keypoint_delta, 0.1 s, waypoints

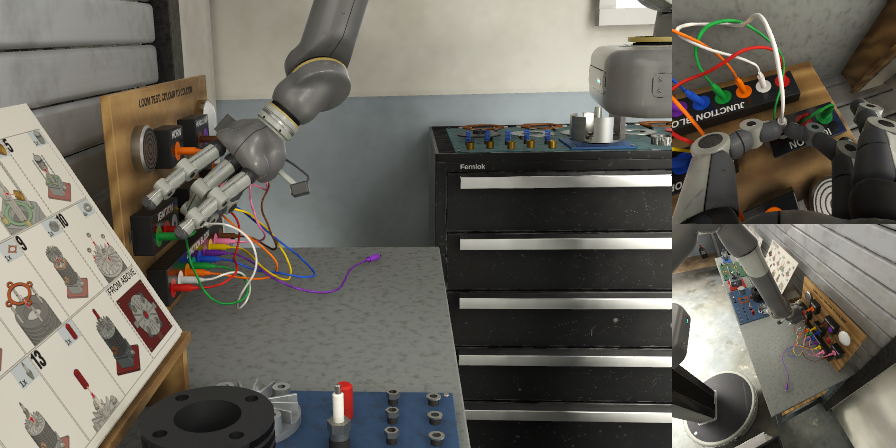R -216 257 1068, -68 71 -20, -11 -36 -93, 2, tips 0 -15 159, 30 95 176, 0 11 161, -30 95 176. Base. Camera 411, -1 24 97, 100 3 0

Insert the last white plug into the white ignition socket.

R494501502500497495501500503t500523482i500500500m500465470r500500500 B500500500
